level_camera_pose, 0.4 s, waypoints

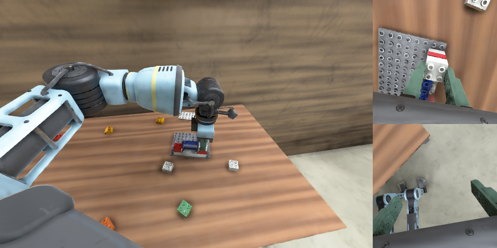R 405 254 -6, 1 100 0, 93 0 -36, 110. L 62 385 316, 1 100 0, -9 0 -100, 30. Base. Head 21 42. Camera 455, 0 67 74, 100 0 0
R601563248501600500593500464110 L515596329501600500491500400030 B500500500 E500500

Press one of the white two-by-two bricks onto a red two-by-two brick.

L515600329500600499491499400000
